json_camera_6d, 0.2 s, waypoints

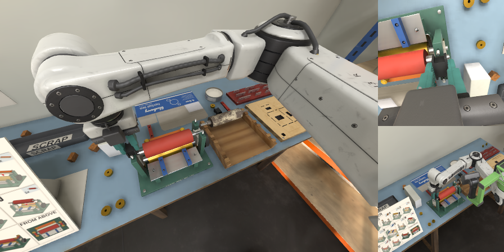R -169 58 358, 0 64 77, -92 29 -25, 24. Base. Head -25 50. Camera 471, 0 -64 -76
{"arm": {"position": [-0.169, 0.058, 0.358], "rotation": [0.383, 0.707, -0.594, -0.924, 0.293, -0.247], "gripper": 0.024}, "base": [0.000, 0.000, 0.000], "head": [-0.439, 0.870]}

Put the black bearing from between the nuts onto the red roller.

{"arm": {"position": [-0.169, 0.062, 0.362], "rotation": [0.383, 0.707, -0.594, -0.924, 0.293, -0.247], "gripper": 0.000}, "base": [0.000, 0.000, 0.000], "head": [-0.439, 0.870]}
